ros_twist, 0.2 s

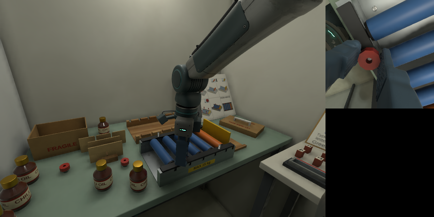R 370 -39 71, 0 0 -100, 73 -69 0, 29. Base. Camera 60 212 377, 82 -46 -34, -48 -88 3

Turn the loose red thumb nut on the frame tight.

twist: {linear: {x: -0.006, y: -0.007, z: 0.000}, angular: {x: 0.00, y: 0.01, z: -0.65}}
gripper: {position: 0.018}
cmd_vel: {linear: {x: 0.000, y: 0.000}, angular: {z: 0.00}}
